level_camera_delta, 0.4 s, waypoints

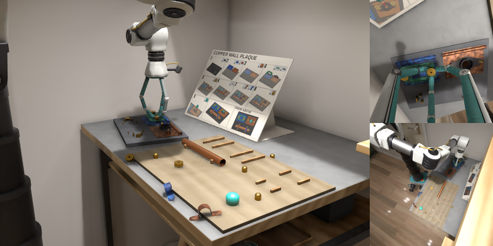R -104 358 1270, 0 100 0, -38 -1 -92, 24, tips 0 -18 200, 16 9 200, -16 9 200. Base. Camera 406, 0 29 96, 100 1 0

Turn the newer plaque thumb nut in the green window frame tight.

R500503500500498500481t500511496i487493495m514492494 B500500500
